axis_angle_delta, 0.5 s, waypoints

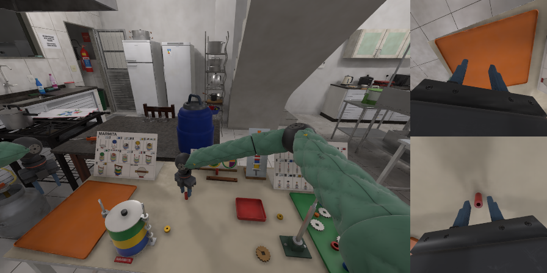R 780 -52 48, 0 0 -100, -74 -67 0, 38. L 819 558 181, -1 0 -100, 66 -75 0, 48. Base. Camera 155 -16 712, 87 -20 -46, -22 -98 1

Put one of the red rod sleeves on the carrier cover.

right position: 0.0 0.1 -1.7; rotation: -0.34 0.94 0.02 0.1; gripper: 0.4
left position: 0.0 0.0 0.0
base: 0.0 0.0 0.0
